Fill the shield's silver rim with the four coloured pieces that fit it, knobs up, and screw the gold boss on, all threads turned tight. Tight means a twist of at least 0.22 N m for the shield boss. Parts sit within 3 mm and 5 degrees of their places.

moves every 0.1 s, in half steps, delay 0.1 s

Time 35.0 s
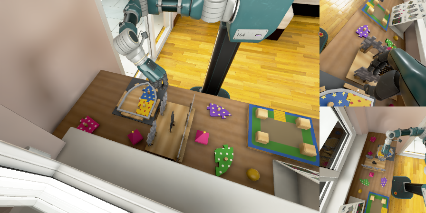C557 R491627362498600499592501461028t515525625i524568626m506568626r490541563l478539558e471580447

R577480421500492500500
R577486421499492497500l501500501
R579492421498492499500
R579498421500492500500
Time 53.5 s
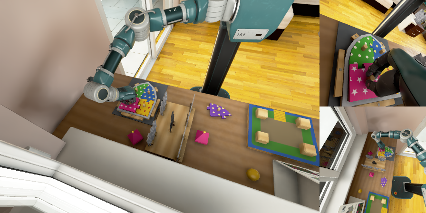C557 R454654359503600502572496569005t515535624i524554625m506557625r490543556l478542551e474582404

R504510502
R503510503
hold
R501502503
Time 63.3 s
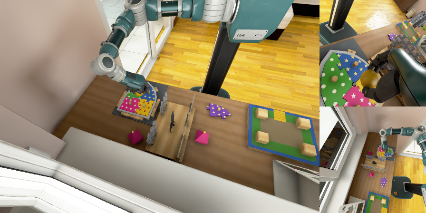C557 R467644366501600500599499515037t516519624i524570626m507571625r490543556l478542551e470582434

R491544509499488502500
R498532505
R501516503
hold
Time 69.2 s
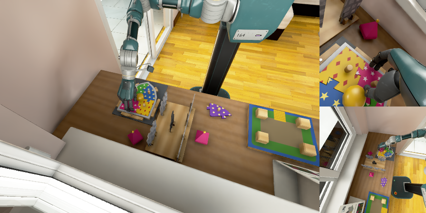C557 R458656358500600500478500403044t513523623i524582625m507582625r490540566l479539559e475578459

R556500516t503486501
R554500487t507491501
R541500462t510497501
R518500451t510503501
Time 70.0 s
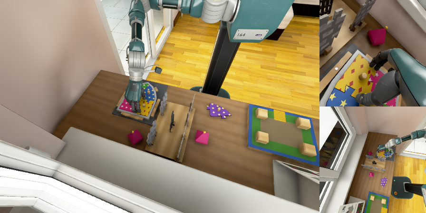C557 R466656354500600500478500403064t525503624i524582625m507582625r490540566l479539559e473578455

R463502545t487504500e509500533
R490502557t489496500e514496541
R519504557t487486501
R544506539t493481501
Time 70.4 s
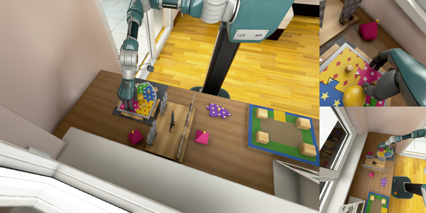C557 R458656358500600499477499403040t516527623i524582625m507582625r490540566l479539559e475578459

R560504514t500478501
R556502483t507485500
R538502460t511494501
R511500450t511501501
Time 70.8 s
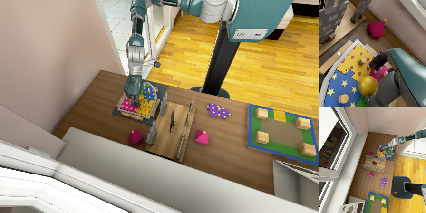C557 R467656363500600500478500403065t505502623i524582625m507582625r490540566l479539559e476577463

R485500451t508506501
R462500468t502510500
R449500492t495512500
R451500522t494510500
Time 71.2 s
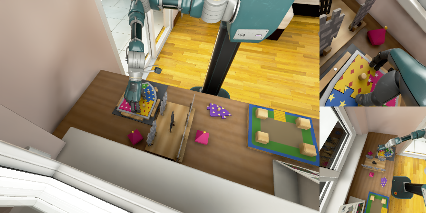C557 R466656354501600500478500403066t526501624i524582625m507582625r490540566l479539559e473578455

R465502548t488505501
R493504560t488495501e515494549
R522504558t485486502
R547504536t489477502
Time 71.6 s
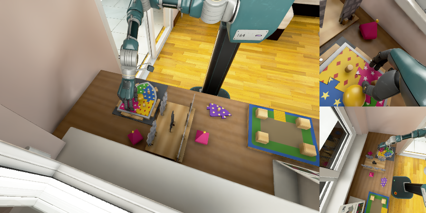C557 R459656359500600499477499403037t519530622i524582625m507582625r490540566l479539559e475577460

R563506511t498474502
R549504502t505485501i500497500m500497500
R514502522t510496501
R492500533t509503501
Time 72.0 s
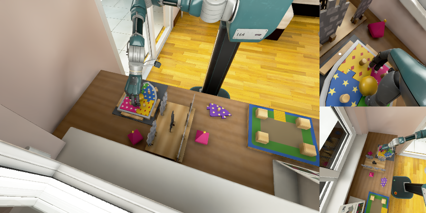C557 R466656364500600500478500403063t503504623i524582625m507582625r490540566l479539559e476577464

R492500523t507509501
Rt504510500
Rt501509500
hold
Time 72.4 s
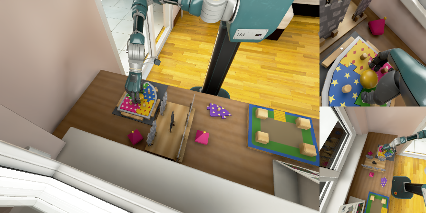C557 R466656368500600500478500402054t514510624i524579625m507579625r490540566l479539559e478575467

Rt500502500
hold
R502502501
hold
hold
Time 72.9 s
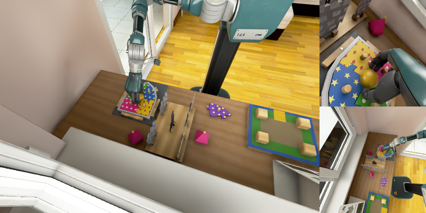C557 R466657368500600500478500402049t515515624i524579625m507579625r490540566l479539559e478575467

hold
R504498502502478501500t500502500i500499500m500499500
R504498502502456501500t501507500i500496500m500497500r500500499l500500499
R500500500500444500500t500502500i500499500m500499500r499500500l500499500
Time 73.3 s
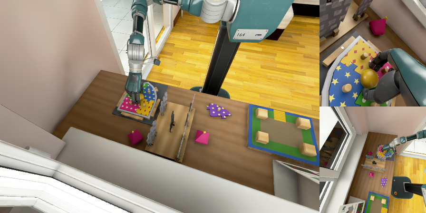C557 R466657368500600501483501401049t515515624i524579625m507579625r490540566l479539559e478575467

R500500500500438500500t500499500r500500501
R503500499500434500500r500500501l500500501
R503498499500428500500
R504498500500414500500
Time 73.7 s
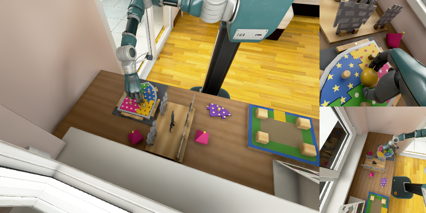C557 R466657368500600501527501404046t515517624i524578625m507578625r490540566l479539560e476578464

R503500499500402500500
R503500499500396500500
R503500499502396501500
R502498501502396501500
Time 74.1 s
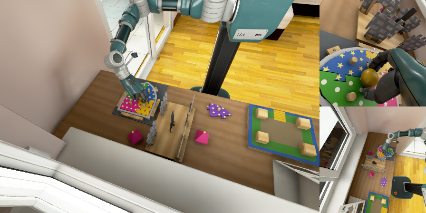C557 R466657368500600500581500441047t515516624i524578625m507578625r490540566l479539560e472582451

R502498501502402501500t500505500i500496500m500496500
R504500502502414501500i500495500m500495500
R504500502502436501500t500505500
R501500503501466503500t500499500i500495500m500496500
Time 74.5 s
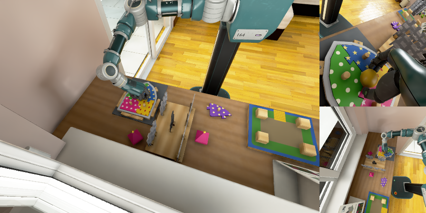C557 R466657368501600499600499500044t515518624i524576625m507576625r490540566l479539560e470583434

Ri500500501m500496500
Rt500508498i499496499m500496499r500500499l500500499
Rt501522495i499490497m499492497r500500497l500500497
R501500503502512501500t502526494i499487497m499489496l501500497
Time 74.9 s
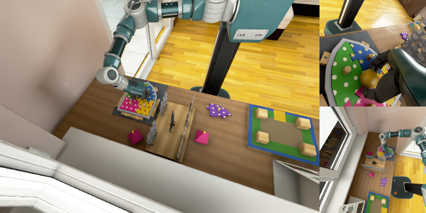C557 R466657368500600500598500521040t515518624i524574626m507572625r490540566l479539560e470583430

R501500503500540500500t502521495i499489498m500490497r500500497
R503500503500568500500t502522495i499489498m500489497r500500497l501501497
R503500503500588500500t503524494i498488498m500488497
R501500503500600500500t503527493i498486497m499487496r500500497e510494586
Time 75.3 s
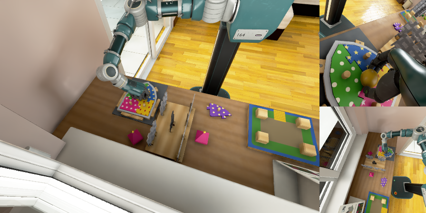C557 R466657368500600500600500496037t514521624i524573625m506572625r490540562l479539556e470583436

R501498503497604501500t504530491i498485496m499486495r500500497l500500498
R501498503497606501500l500500498e519494594
R501500503497606501500r500501497l500500498
R501498503497600501500l500501498
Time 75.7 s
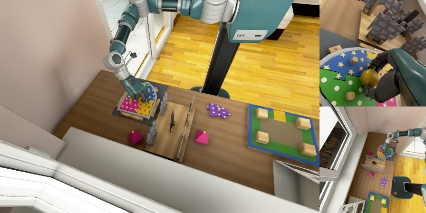C557 R466657368500600501578501437036t514521624i524572625m505572625r490540559l479540554e473581454

R501498503497584501500
R501498503498572499500m500485495r499501499e514472533
R501496503498564499500e509462515
R502496501497558501500
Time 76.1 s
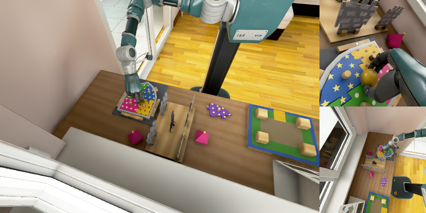C557 R466657368500600501517501401036t515522624i524573625m505572625r490541557l479541552e477576464

R506498501499552502500t504529491i498484496r500501499l500501499
R506496501500548500500
R506498501498550499500
R504498500500558500500
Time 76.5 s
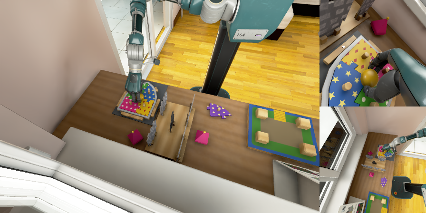C557 R466657368500600501478501403036t515522624i524573625m505572625r490542556l478542551e478570464

R504498500500568500500
R504498500499570502500
R504496500499564502500
R503498499500556500500
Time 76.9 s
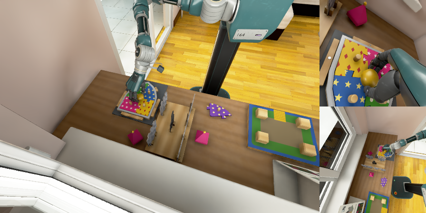C557 R466657368500600500437500423036t514522624i524573625m505573625r490542556l478542551e477574464

R503498499500554500500
R502498501502554501500
R502498501502554501500t509529491m500483494r500501500
R504498502502548501500
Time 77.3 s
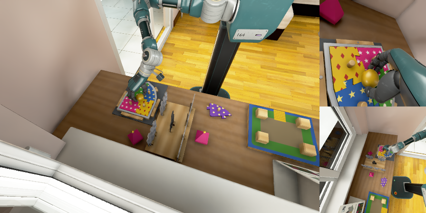C557 R466657368500600500412500453036t510522624i525572625m506573625r490542556l478542551e474577457

R504498502500534500500t512529491
R503498503500524500500
R503498503500520500500t515529491
R502498501500496500500
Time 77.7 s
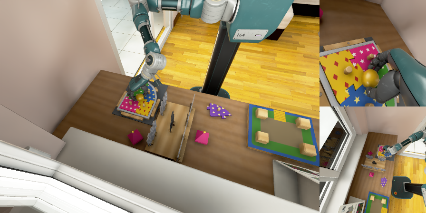C557 R466657368500600500403499477035t508522623i525571625m507574625r490543556l478542551e472579450

Rt516529491i496485496
hold
hold
Rt515530490
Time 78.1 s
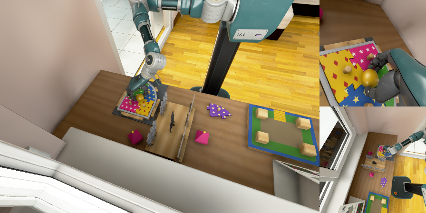C557 R466657368499600499403499474036t511522624i525572625m507573625r490543556l478542551e472579451

Rt511522495i497489498m499488496
R504498502500500500500t503506499i499497499m500496499
R504498502500496500500t500499500i500501500m500501500
R502498501500494500500t500499500i500501500m500501500
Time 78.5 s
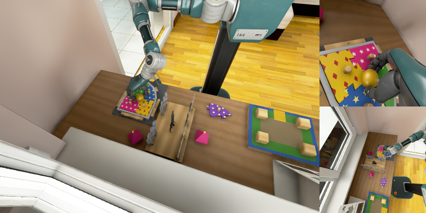C557 R466657368500600499404499473037t511521624i525572625m506573625r490543556l478542551e472579451

R502494501500496500500t500498500i500501500m500502500
R502486501500498500500t500498500i500502500m500502500
R504472502500498500500t501493500i500506500m500506500r500499502l500499501
R504454502500490500500t503492500i499508500m500507500r500498503l500498504
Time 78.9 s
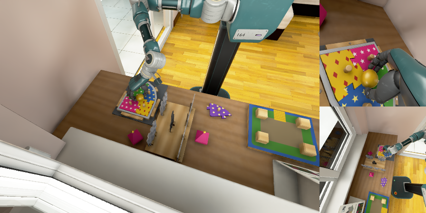C557 R466656368500600500405500470042t511519624i525575625m506576626r490543556l478542551e473578452

R505440502500478500500t503494500i499505500m500504500r500498507l501497504
R512432508500458500500t503498500r500500505l501498505
R519432511500444500500r500499503l500500503e528488570
R520440513499446502500r500500502l500500503
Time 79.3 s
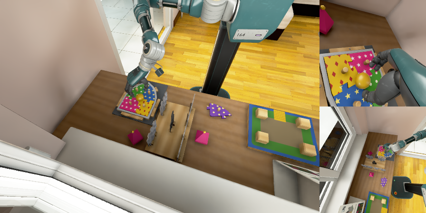C557 R467645368500600500411500455055t514512624i524581625m506582626r490541562l479539555e475576460

R519452511499456502500r500500502l500500503
R516466509500470500500r500500502l500500502
R513476506500482500500r500500502l501500502
hold
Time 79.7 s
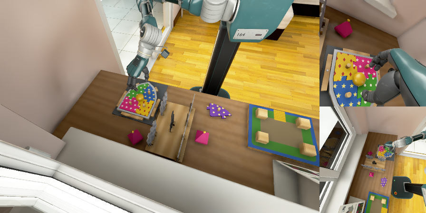C557 R470634371499600500430500429054t515512624i524581625m506582626r490541564l478539559e480574471

Rr500499501
hold
hold
hold
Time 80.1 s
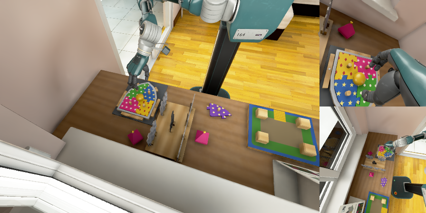C557 R471633371499600500432499426054t515512624i524581625m506582626r490540566l479539560e481574472

hold
hold
hold
hold
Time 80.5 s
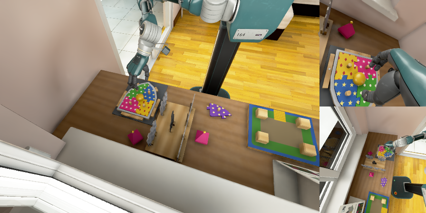C557 R471633371499600500432500426054t515512624i524581625m506582626r490540566l479539560e481574472

R503498499
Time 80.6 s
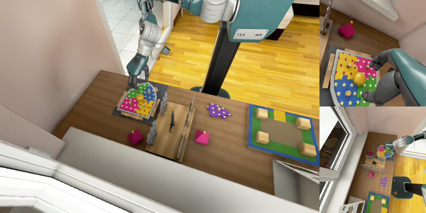C557 R471633371499600500432500426054t515512624i524581625m506582626r490540566l479539560e481574472

done
